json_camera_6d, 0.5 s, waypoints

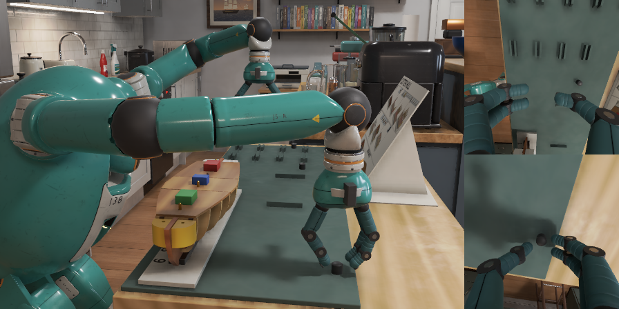R 170 163 811, 0 97 24, 99 -3 10, 28, tips 0 -23 145, 12 23 146, -12 22 146. L 77 -122 1482, 0 97 22, 99 4 -16, 35, tips 0 27 129, 12 -26 131, -12 -25 131. Base. Camera 384, 0 -97 -23
{"right": {"position": [0.170, 0.163, 0.811], "rotation": [-0.103, -0.235, 0.967, 0.995, -0.027, 0.099], "gripper": 0.028, "thumb": [0.000, -0.023, 0.145], "index": [0.012, 0.023, 0.146], "middle": [-0.012, 0.022, 0.146]}, "left": {"position": [0.077, -0.122, 1.482], "rotation": [0.163, -0.219, 0.962, 0.987, 0.036, -0.159], "gripper": 0.035, "thumb": [0.000, 0.027, 0.129], "index": [0.012, -0.026, 0.131], "middle": [-0.012, -0.025, 0.131]}, "base": [0.000, 0.000, 0.000]}

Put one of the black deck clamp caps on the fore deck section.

{"right": {"position": [0.170, 0.173, 0.814], "rotation": [-0.097, -0.225, 0.970, 0.995, -0.027, 0.093], "gripper": 0.019, "thumb": [0.000, -0.018, 0.145], "index": [0.012, 0.016, 0.146], "middle": [-0.012, 0.016, 0.146]}, "left": {"position": [0.077, -0.123, 1.482], "rotation": [0.162, -0.213, 0.964, 0.987, 0.033, -0.159], "gripper": 0.035, "thumb": [0.000, 0.027, 0.130], "index": [0.012, -0.025, 0.131], "middle": [-0.012, -0.025, 0.131]}, "base": [0.000, 0.000, 0.000]}
